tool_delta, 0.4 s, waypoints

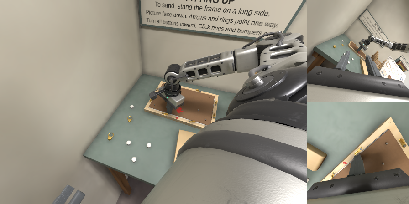R 76 505 430, 1 100 0, -59 0 80, 0. L -191 388 71, 37 0 93, 78 -55 -31, 49. Base. Head -47 46. Camera 539, 0 72 70, 100 0 0

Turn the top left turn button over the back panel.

R499498488500500500501 L500500500 B500500500 E502500
